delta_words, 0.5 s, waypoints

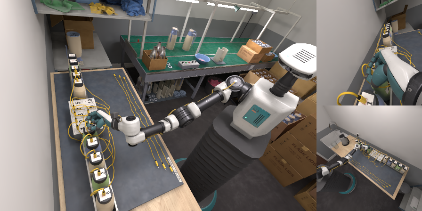R -206 646 471, -80 49 -34, -43 -9 90, 0, tips 19 38 105, 19 52 107, 7 45 63, -10 42 56, -22 42 51. Base. Camera 870, 15 68 71, 98 -21 0

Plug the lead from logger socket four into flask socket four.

R right 1 near 1 tipaway 1 tipright 1t501517489i504483488m500500500r500500500l500500500 B500500500
